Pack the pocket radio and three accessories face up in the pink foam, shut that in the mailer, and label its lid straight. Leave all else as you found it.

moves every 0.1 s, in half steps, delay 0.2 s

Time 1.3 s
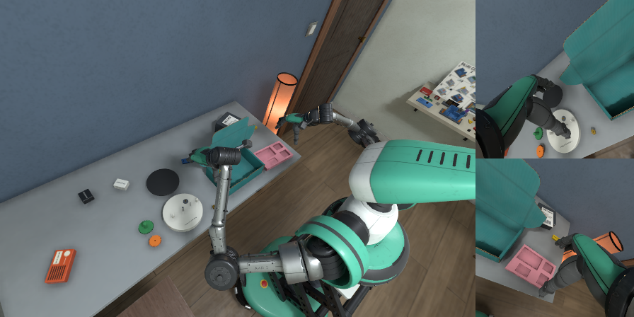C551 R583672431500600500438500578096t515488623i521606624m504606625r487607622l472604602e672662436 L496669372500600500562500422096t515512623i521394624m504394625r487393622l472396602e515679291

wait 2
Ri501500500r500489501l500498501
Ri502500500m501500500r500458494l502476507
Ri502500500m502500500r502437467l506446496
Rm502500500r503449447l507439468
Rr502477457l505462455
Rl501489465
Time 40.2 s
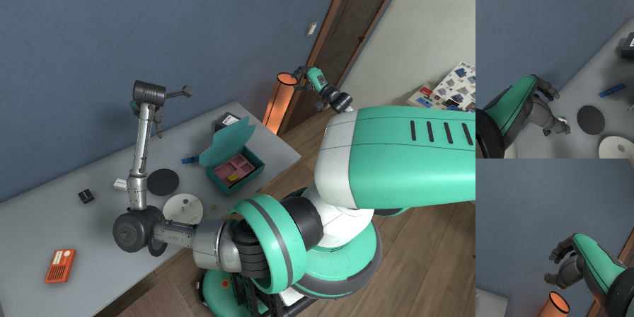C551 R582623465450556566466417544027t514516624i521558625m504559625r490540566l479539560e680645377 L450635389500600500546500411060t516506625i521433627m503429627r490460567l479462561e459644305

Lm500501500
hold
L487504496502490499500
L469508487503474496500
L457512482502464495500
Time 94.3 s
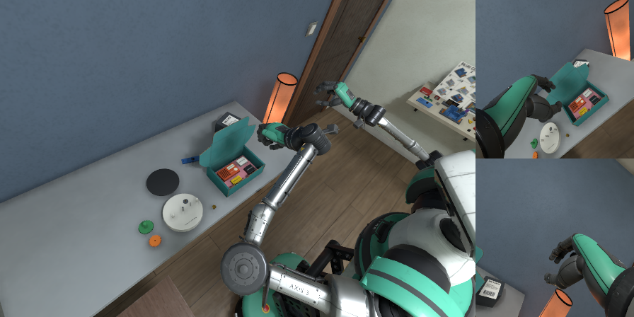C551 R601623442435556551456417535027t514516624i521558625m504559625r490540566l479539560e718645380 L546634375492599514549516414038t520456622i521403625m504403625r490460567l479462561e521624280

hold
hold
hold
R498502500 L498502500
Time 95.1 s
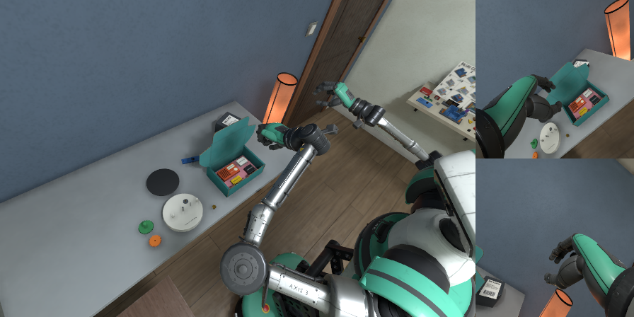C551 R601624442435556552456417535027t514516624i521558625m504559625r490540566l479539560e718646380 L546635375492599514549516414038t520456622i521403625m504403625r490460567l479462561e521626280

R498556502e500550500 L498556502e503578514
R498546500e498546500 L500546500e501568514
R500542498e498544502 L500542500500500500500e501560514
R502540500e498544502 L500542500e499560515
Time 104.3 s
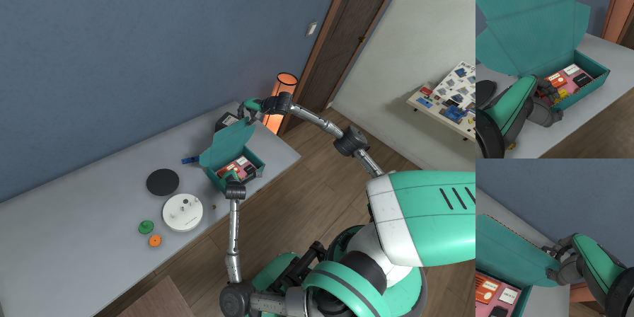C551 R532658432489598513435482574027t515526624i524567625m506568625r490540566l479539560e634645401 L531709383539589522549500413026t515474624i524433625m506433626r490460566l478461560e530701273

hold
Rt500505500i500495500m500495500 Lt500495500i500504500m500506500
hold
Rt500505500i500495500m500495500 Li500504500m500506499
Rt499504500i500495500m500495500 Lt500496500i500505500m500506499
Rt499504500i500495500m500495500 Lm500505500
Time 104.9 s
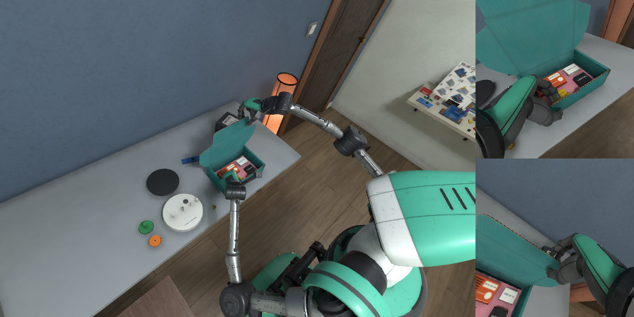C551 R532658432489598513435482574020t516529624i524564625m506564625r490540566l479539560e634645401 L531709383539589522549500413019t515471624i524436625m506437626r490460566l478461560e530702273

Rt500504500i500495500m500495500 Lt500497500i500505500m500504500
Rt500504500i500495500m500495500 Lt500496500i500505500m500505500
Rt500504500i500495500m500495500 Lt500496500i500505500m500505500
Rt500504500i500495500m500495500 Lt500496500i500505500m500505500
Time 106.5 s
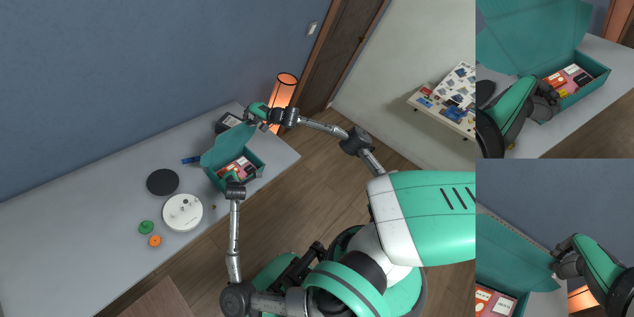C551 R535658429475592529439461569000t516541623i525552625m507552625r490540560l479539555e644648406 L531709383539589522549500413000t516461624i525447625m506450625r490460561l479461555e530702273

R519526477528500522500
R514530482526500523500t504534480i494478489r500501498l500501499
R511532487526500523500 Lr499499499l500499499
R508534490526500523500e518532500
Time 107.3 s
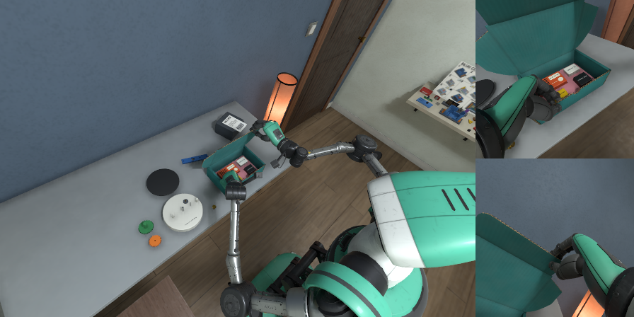C551 R542662421446557562463418543000t515543623i525554626m506554626r490542556l478540552e659661408 L532709383539589523549501413000t516461624i525447626m506450625r490459557l479460552e530702273

R498542500513500511500
R496532501510500506500
hold
R495516503t506536478m499481489l500501500
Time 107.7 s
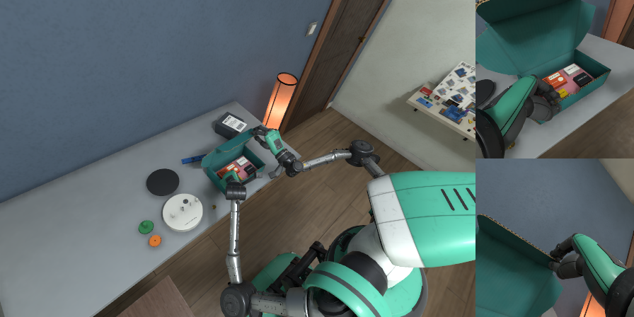C551 R543666420439539569475408530000t515542623i524554626m506554625r490543556l478541551e660668407 L532709383539589523549500413000t516461624i525447625m506450625r490457556l478459551e530702273

hold
hold
R496512501t505535479i495481490m499482490
R501514496500500500500t502518492i497490496m500491496
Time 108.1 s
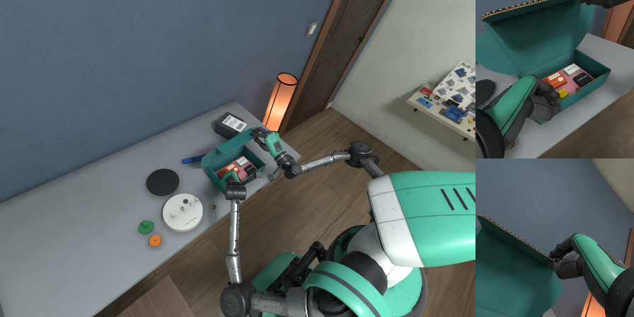C551 R543668420438536570476407527000t515542623i524553626m506553625r490543556l478542551e660669407 L532709383539589523549500413000t516461624i525447625m506450625r490457556l478459551e530702273

R506516490503500503500t501500500i501500500m500499500
R506520492505500503500t500499500i501501500m500501500
R501520496505500503500t500499500i501502500m499501500
R498522498504502501500t500498499m500501499
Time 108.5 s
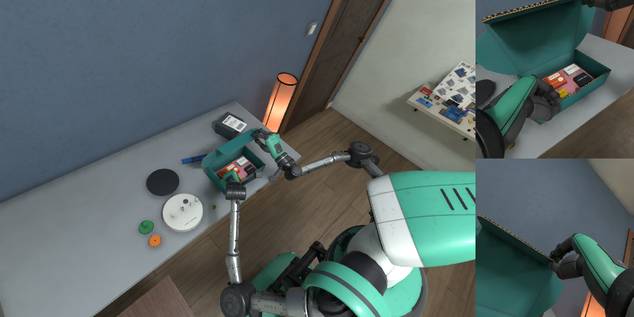C551 R544668418438534570478406526000t515540624i524554626m506554625r490543556l478542551e661670407 L532709383539589523549500413000t516461624i525447625m506450625r490457556l478459551e530702273

R496524501t500497500i500502499m500502499e494504499
R496526501t500491501i500508499m500507499r500499502l500500502e496502499
R498524500t500490501i500511499m500510499r500498506l501498505
R498526502t500491501i499509498m500509499r500499504l501497505
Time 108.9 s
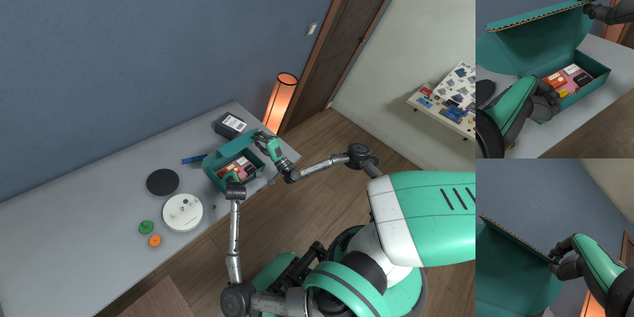C551 R545671417437530572480405523005t515538623i525559626m506559626r490543556l478542551e661672407 L532709383539589523549500413000t516461624i525447625m506450625r490457556l478459551e530702273

R497526503i498504498m501505499r501497504l501498505
R497526503m501500499r500498504l500500503
R497524503i498496499m501497500l501500502
Ri499494500m500495500r500500502l501500502
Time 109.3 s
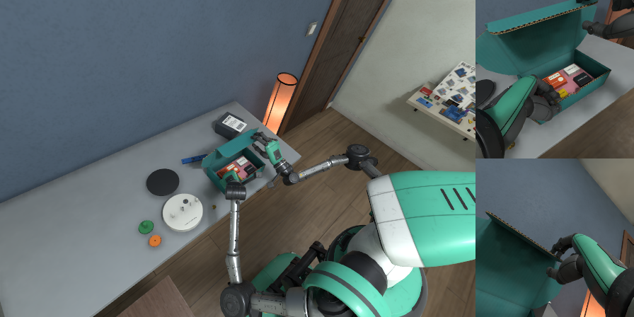C551 R545675417437530572480405522029t515528624i524573625m506572625r490541561l478539556e660673406 L532709383539589523549500413000t516461624i525447625m506450625r490457556l478459551e530702273

R497510503i499493500m500493500r500500502 Lt503462477m498517489l500499500
Ri500493500m500492500r500501502l500500501
Ri500493500m500492499
Ri500493500m500492499
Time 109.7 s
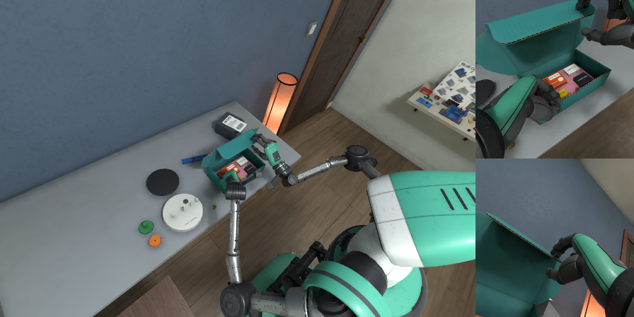C551 R545678417437530572480405523030t515527625i523572625m506573625r490539564l479539559e660675406 L532709383539589523549500413000t516461624i525447625m506450625r490457556l478459551e530702273

Rm500492498
R497506503498500498500t500498500i500497499m500495498 Lt502466482i494518491m498514491
R498492502495500495500i500499499 Lt500485494i497508497m499506497
R502476500492500492500 Lt500501500i500499500m499500500
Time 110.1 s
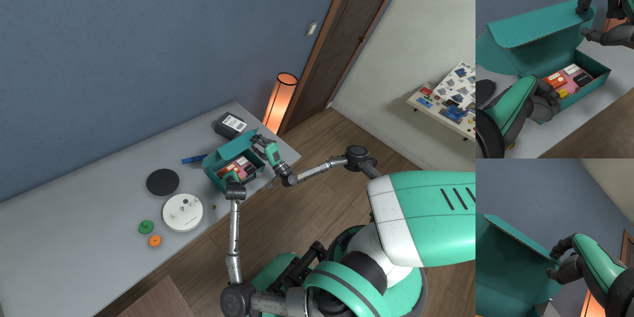C551 R545678417437530572480405522025t515527625i523567626m506569626r490540566l479539560e660675406 L532709383539589523549500413000t516461624i525447625m506450625r490457556l478458551e530702273

R495460507487502487500i501500500e502468510 Lt500501500m500499500
R488452517481502482500i501500500m500498499 Lt500501500i500498500m500498500
R481450523477500481500i500501500 Lt500501500i500498500m500498500
R481456523477500479500i500501500m500499500 Lt500503500i500495500m500495500
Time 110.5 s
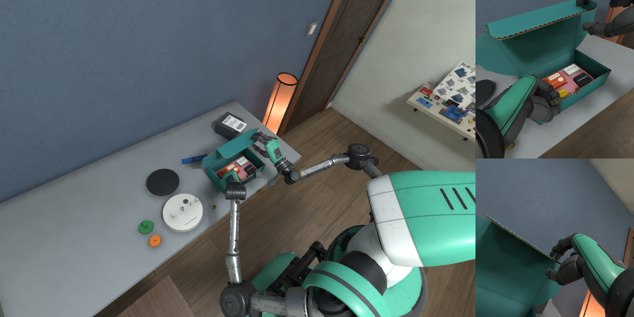C551 R545675417438535570477406527026t515525625i523566625m506566625r490540566l479539560e661671407 L531709383539589522549500413000t515463624i525446626m506450625r490457556l478458551e530702273

R491458512477500481500i500502501m500501501 Lt500510500i500490500m500488500r500500503l500500503
R503458497478500483500m500502501 Lt500512500i499488500m500485500r500501504l501502505
R515460484479500482500i500501500m500503501e499460504 Lt500508500r500502507l501502506
R520460479482500484500 Lr500501504
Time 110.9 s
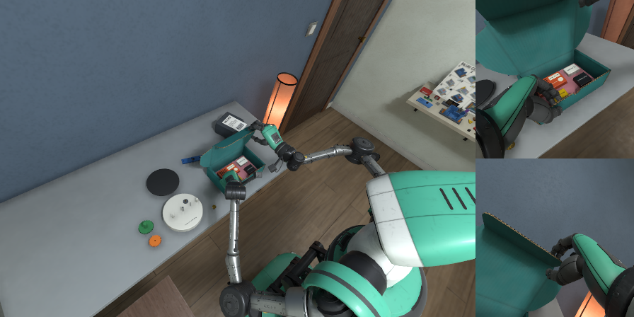C551 R541664422446558562462418543026t515525625i524567625m506566625r490540566l479539560e659663408 L531709383539589522549500413011t516467624i525441626m506443625r490457557l478458551e530702273

R519468492478504486500 L500488498r500500503
R513476513473510490500 L497474497r500500502l500501503
R512482524470512493500 L493462495l500500502
R512484524470512495500 L490454494r500500502l500500501
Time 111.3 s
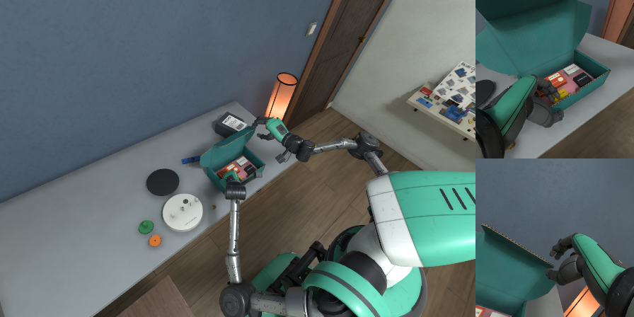C551 R545657418454572552454431556028t515525625i524568625m506568625r490540566l479539560e658656409 L531708383539589522549500413029t516475624i524432626m506432625r490458563l479460557e530701273

R513486528470512497500 L478442485504490501500r500501501l501500501
R514490534469510497500 L459434473509478502500r500501501
R515496538467508501500e511492502 L442430472511470502500r500501501
R514502544468506505500 L436432480511470502500
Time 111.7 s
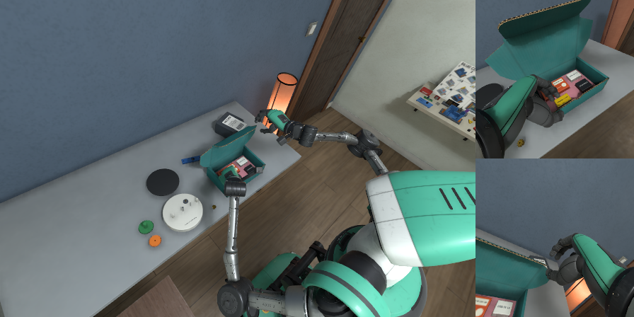C551 R548654423462584537457448574028t515525625i524568625m506568625r490540566l479539560e657653409 L529698381538589525552502414029t516475624i524432626m506432625r490459565l478460559e527698274

R514510550469504509500 L434436489508470500500
R512520553470504511500 L432438497506470501500
R510528553470504513500 L428442506504468499500
R505534550470506513500 L425448513504468499500
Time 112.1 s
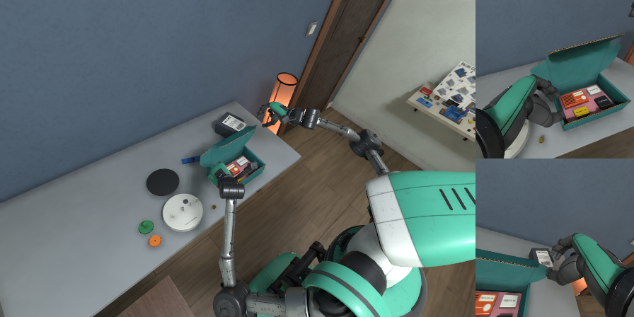C551 R551655432460590518462466586028t515525625i524568625m506568625r490540566l479539560e659653409 L515684377530587539569508429029t516475624i524432626m506432625r490460566l479461560e524695272

R504536542472510513500 L426458525503468497500
R502536536472512511500 L428466535503468493500
R501536533473512508500 L443484546502472489500
R500532527477512507500 L459504553499476488500
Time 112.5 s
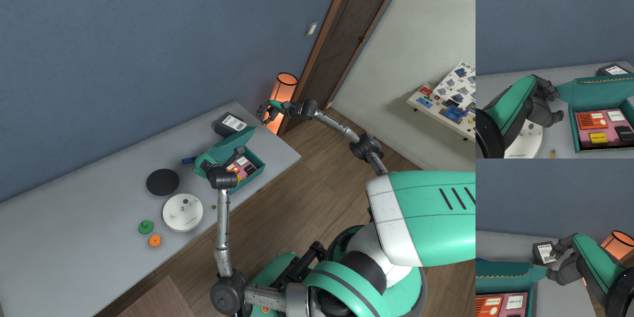C551 R552662442452588499468483593028t515525625i524568625m506568625r490540566l479539560e662658409 L498672380521585548585509447029t516475624i524432626m506432625r490460566l479461560e521688279

R500522518485508506500 L475510543500484490500
R500512510491504504500 L487506525501490494500
R498504502 L494504512
hold
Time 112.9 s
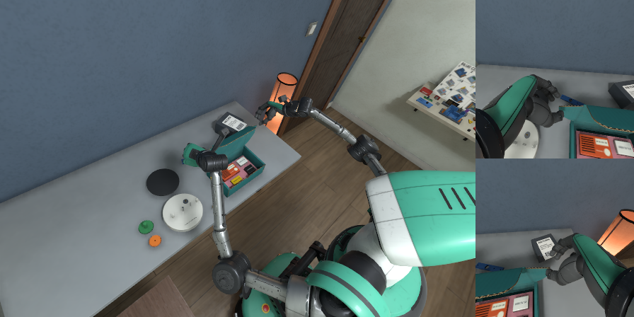C551 R552668447447584489476497597028t515525625i524568625m506568625r490540566l479539560e661661409 L489671389520584551592502462029t516475624i524432626m506432625r490460566l479461560e522682290

hold
L500500500
hold
hold
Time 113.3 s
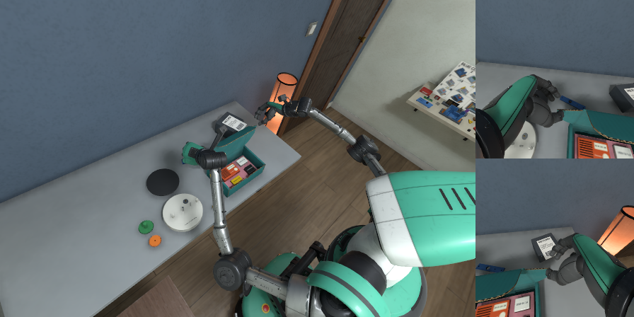C551 R552669448446583487477500597028t515525625i524568625m506568625r490540566l479539560e661661409 L487671392520583552593500464029t516475624i524432626m506432625r490460566l479461560e523682291

R496512493 L504514499498498500500
R491528486500500498500 L511528502
R486534485e498506498 L512534506
R487530487 L512530509
R489528488 L512528509
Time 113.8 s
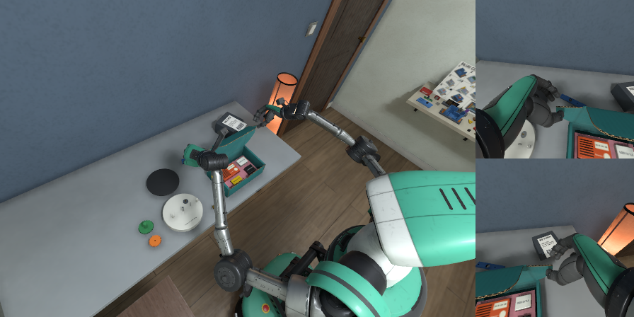C551 R550673446447584487477500597028t515525625i524568625m506568625r490540566l479539560e660663409 L489675392519584552594500465029t516475624i524432626m506432625r490460566l479461560e523683291

R490528490 L512526509
R492516494 L508516506
hold
hold
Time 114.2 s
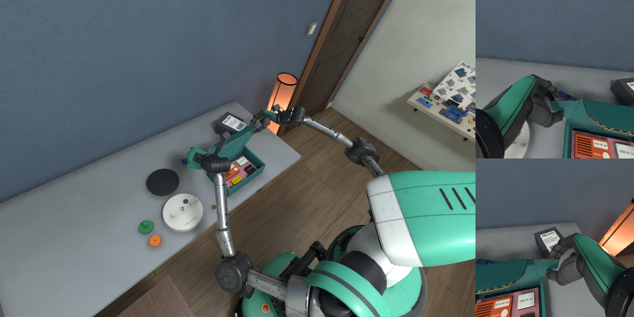C551 R548679444447584487477500597028t515525625i524568625m506568625r490540566l479539560e660664408 L491682394519584552594500465029t516475624i524432626m506432625r490460566l479461560e525687290

hold
Rt500506500i500496500m500495500 Lt499495500i500506500m500505500
hold
Rt500506500i500495500m500494500 Lt500495500i500506500m500505500
Rt500505500i500495500m500494500 Lt500495500i500506500m500505500
Rt500505500i500495500m500494500 Lt500496500i500506500m500505500
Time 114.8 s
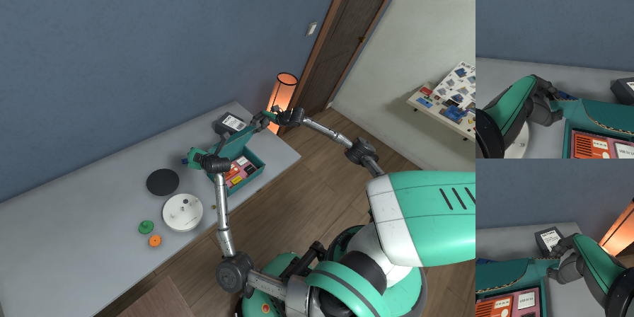C551 R547679444447584487477500597021t515529625i524566625m506565626r490540566l479539560e659665408 L491682394519584552594500465021t515472624i524436626m506435625r490460566l479461560e525687290

Rt500505500i500495500m500494500 Lt500496500i500507500m500505500
Rt500505500i500495500m500494500 Lt500495500i500507500m500505500
Rt500505500i500495500m500500499 Lt500495500i500507500m500505500
Rt500500499i500495500 Lt500495500m500503500
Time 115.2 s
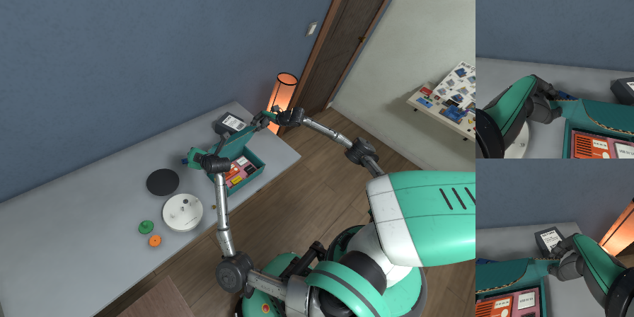C551 R547679444447584487477500597009t515535625i524560625m507558626r490540566l479539560e659665408 L491682394519584552594500465010t515467624i524443626m506441625r490460566l479461560e525687290

Rt500500499i500495500 Lt500496498i499503498m500502498l500500499
Rt500504499i500499500m500498499 Lt501490496i498504497m500505496r500500498l500500498
Rt501511498i499498499m499495499r500500499l500500499 Lt502484494i498506497m500508496r500500497l500500497
Rt501515496i498496498m499492498r500500497l501500497 Lt502484494m499508496r500500497
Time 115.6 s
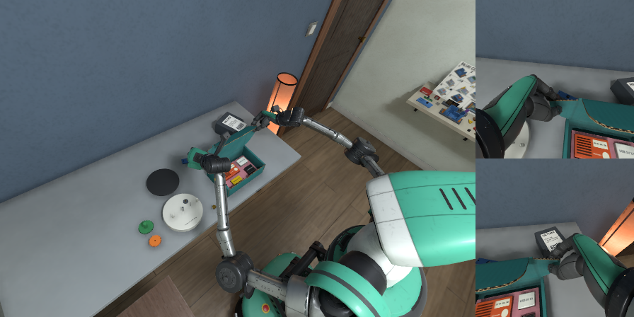C551 R547679444447584487477500597005t515537624i524554626m507559625r490540566l479539560e659665408 L491682394519584552594500465002t515464625i524450625m506443626r490460566l479461560e525687290

Rm499492497 Lr500500497l501500497
R505500495500506500500t501513495i499495498m500491496r500500497l501501497 L505498495500494500500i498507497m499509496r500500497
R509500488500518500500t502515494m500490495r500500497l501500497 L512498489500484500500r500500497l501499498
R514500478500526500500i499494497l500500498 L519498485500474500500t502486495r500500497l500500498
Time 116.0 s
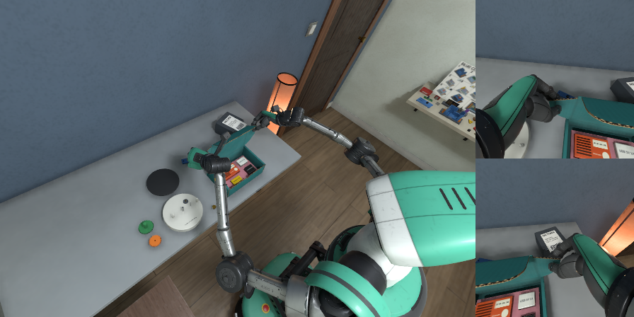C551 R547679443447584487477500597000t515540624i523553625m506558626r490540564l479539557e659665408 L491682394519584552594500465000t515462624i523450625m506444625r490460563l479461557e525687290

R512500473500528500500t502516494r500500497l500500498 L525498484500470500500
R510500471500530500500m498489495l500500498 L530500487500470500500r500499497l500500498
R505500466500530500500r500501497l500501498 L533500492500470500500
R500500463501528504500l500501498 L536502496504472499500e511506514
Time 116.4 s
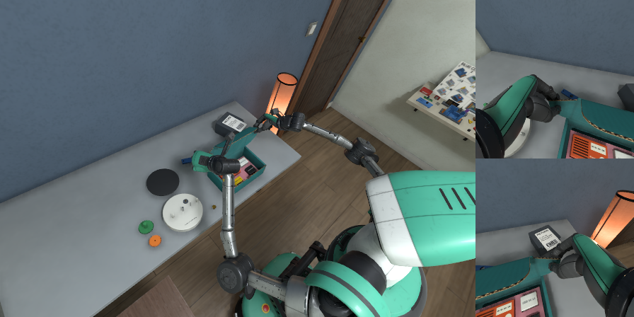C551 R550680440445584496493500600000t514541624i523552624m507558626r490540560l479540555e660665408 L494682391510583554598500481000t514462624i523451624m506444625r490460559l479460554e526689290

R495502460502528508500 L541504499506472499500t504487495r499499499l500499499e513508513
R493504459500530508500i498492497r500501498l500501499 L541506501508470498500
R489506460500530508500 L543508507508470498500t504488496i498510496r500499499l500499499
R487508462502526508500i498489496m500493497l500501499e463504492 L539508510508474500500m500505498r500499499l500499499
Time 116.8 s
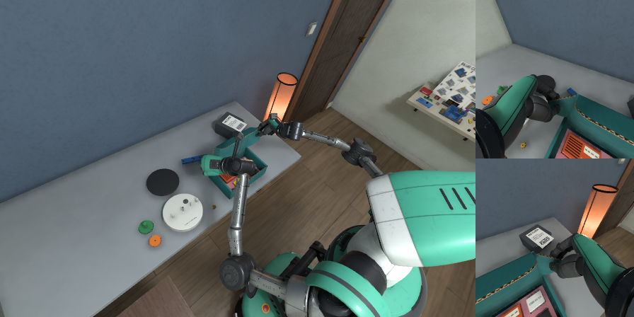C551 R551680434444582510516499599000t514543624i524554625m506557625r490541558l478541552e656666407 L500682389497582557600501504000t514460623i524449625m506445625r490459557l479460552e529691292

R486510464502524510500m500495497r499502499e465504492 L537510510509476502500i497510496
R489514468505516513500t500515494i498490496m500496498 L535514508513484503500
R493516469506506515500 L532518505517494504500t500486495m500501500r500499500
R500522471506500519500t498515494m500498499 L526522498520500506500
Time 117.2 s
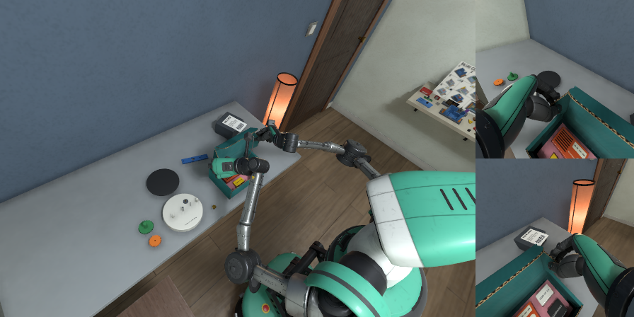C551 R550680427441577524538500593000t517542624i524557626m506553624r490542556l478542551e649667406 L507682390483577561597500526000t517461624i525446626m506449623r490458556l478458551e533694297

R504526474509498522500 L523528493524502505500
R506532474510496526500 L522532491526504506500t498487495
R507534476510494526500t496514494 L522536491526504506500e507536443
R507538478510494526500 L521538491526504506500
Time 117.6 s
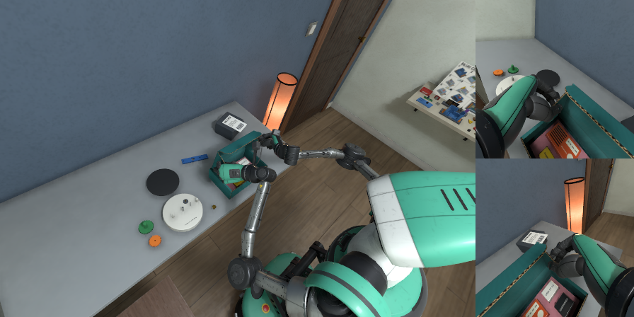C551 R551683423432566532542499591000t518542624i524559626m506554624r490543556l478542551e652672405 L511685388477566572595500531000t518461624i524444627m506448624r490457556l478458551e536701291

R506540480510494526500 L516540490526504506500
R503534485506494519500 L513536495520506506500
R496520491502494510500 L509522502509506502500
hold
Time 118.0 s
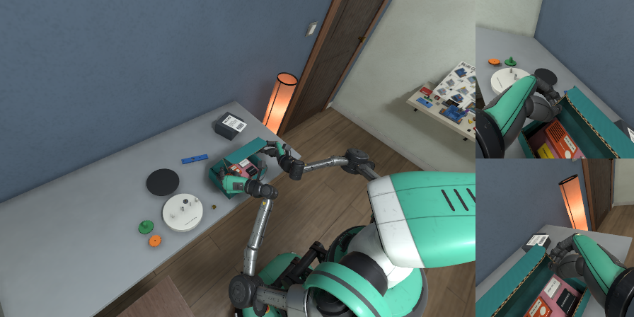C551 R554688419420547537542499591000t517542624i524559626m506555624r490543556l478542551e660679404 L515690384473547584595501531000t517461624i524444627m506447625r490457556l478458551e538708279

Lt498488495i497514495
hold
R493510497500496500500t498507497i499494498m500497499 L503512505502504498500
R500516498501496506500t501500500i500499500m500499500 L502518500506504501500
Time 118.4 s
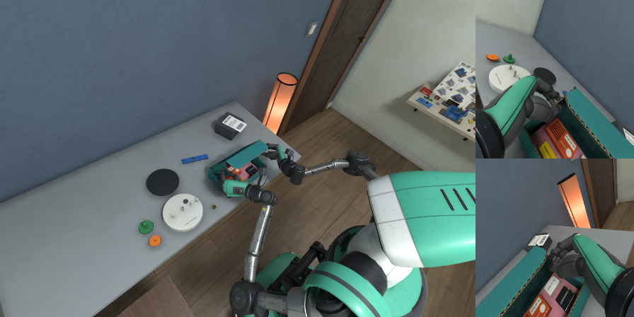C551 R555689418418543538542500591001t516542624i524558626m506556625r490543556l478542551e662680404 L515691384472543586595501530001t516461624i525444627m506446625r490457556l478458551e538709276

R501518496502496508500t500499500i500501500m500501500 L503520497509504502500
R501516496502496508500t500499500i500502500m500502500e514520491 L506518499506504501500
R502514498504496507500t499498500i500502500m500503500e514524489 L504516501504504501500
R502512498504498507500t500497500i500502500m500503500e512522489 L504516499504504501500
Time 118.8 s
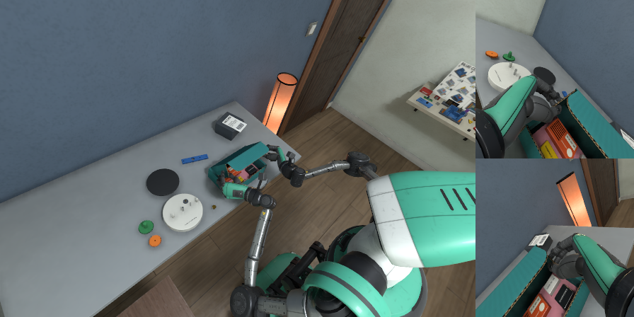C551 R556691418416538538541500591003t516540624i524560626m506556625r490543556l478542551e664682404 L515693383472537589595500530000t516462624i525446626m506447625r490457556l478458551e539710272

R502508498t499490500i499507499m500510500r500498504l501498502e508520490 L502516500504502501500
R502502498500498502500t499485500i500513499m500517500r500499504l500499503e506516492 L502512502502502500500t499486495i496513495m500501499
R503500495t499483500i500518498m500522499r500498507l501498506e507514494
R508496492t500488500i500509499m500510500l500500504e506514492
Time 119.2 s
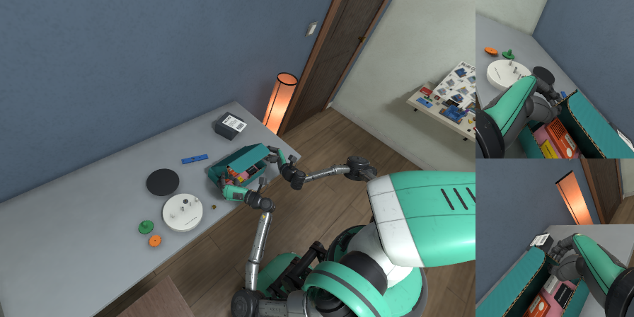C551 R556693418414534538540500591011t516536624i524564626m506561625r490542557l478541551e667687401 L516694382472533590595500530000t515463624i525447626m506447624r490457556l478458551e540711269

R518490481t500493500i500501500m500501500r500500503l500500502e510518490
R529482467m500496501r500500502l500500502e516528482 L500510502
R541474454r500500502e518526481
R547468444e518504496
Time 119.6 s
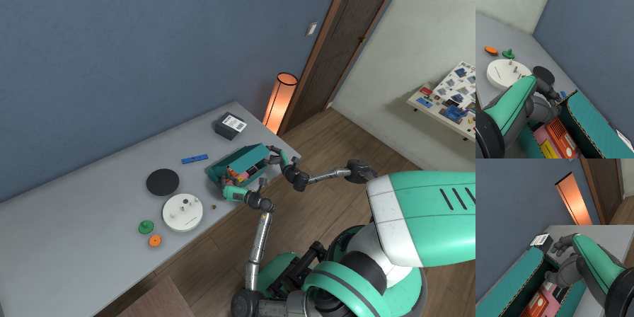C551 R559692414414534537540500592043t515519624i524577625m506577625r490541563l478540557e669690400 L516694382472532590595500530001t515463624i524447626m506447624r490457556l478458551e540712269

R544476469499496494500r500500502l501500501e531480511
R536488521494486483500e559456517
R527492553490478476500e574442518
R522490559490474474500l500499501e569438515
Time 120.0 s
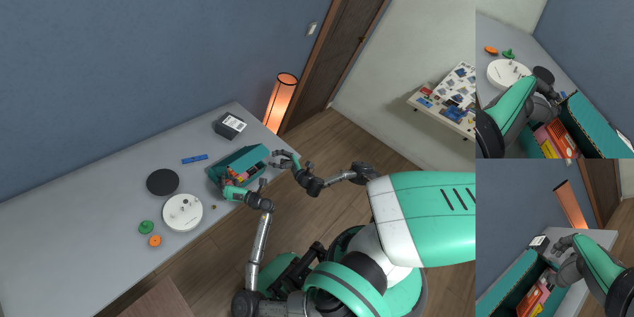C551 R569686406414537535537500593042t515518624i524575625m506576625r490541566l479540559e674691398 L516695382472532591596500530001t515463624i524447626m506447624r490457556l478458551e540712269

R513482548492474473500
R500472535494476473500 Li496513494m500500501
R487462524494476473500
R479458517493474471500
